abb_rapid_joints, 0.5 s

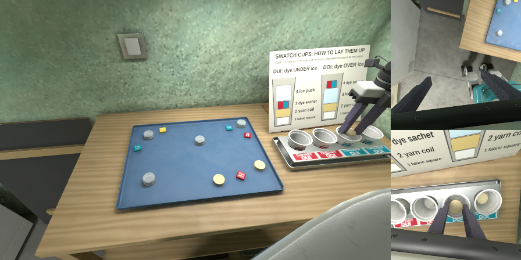R joints 70 99 -74 71 94 -88 9, 280 -707 86, 0 0 -100, -59 -81 1, 35. L joints -8 140 42 92 -36 107 -146, 342 278 426, 0 0 -100, 0 -100 0, 128. Torso joints 376. Base. Head -28 43. Camera 143 -39 491, 65 -34 -68, -47 -88 0
T_ROB_R: MoveAbsJ [69.5,99.0,-73.5,71.3,93.8,-87.6,8.7], vmax, fine, tool0;
T_ROB_R: g_MoveTo 34.9;
T_ROB_L: MoveAbsJ [-8.5,140.4,42.2,92.1,-36.2,106.6,-145.6], vmax, fine, tool0;
T_ROB_L: g_MoveTo 128.0;
Set_torso [376.3];
Set_base [0.0,0.0,0.0];
Set_head [-28.0,43.0];

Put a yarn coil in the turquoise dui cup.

T_ROB_R: MoveAbsJ [69.4,98.9,-73.8,71.0,94.2,-87.1,8.4], vmax, fine, tool0;
T_ROB_R: g_MoveTo 49.9;
